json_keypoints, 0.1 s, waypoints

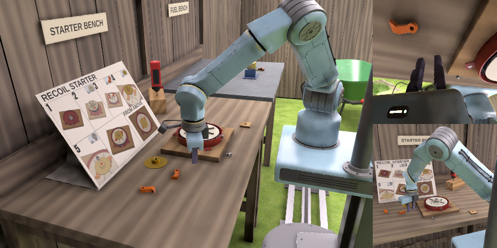R 413 359 895, 0 1 -100, 40 -92 -1, 21. Base. Camera 143 1108 1351, 33 -85 -41, -94 -35 -3
{"arm": {"points": [413.4, 358.1, 1014.7, 405.2, 377.6, 894.8, 421.5, 340.1, 894.6]}, "base": [0.0, 0.0, 0.000]}

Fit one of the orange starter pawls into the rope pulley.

{"arm": {"points": [449.2, 423.7, 1014.8, 441.4, 443.7, 895.0, 458.1, 406.4, 894.6]}, "base": [0.0, -0.4, 0.000]}
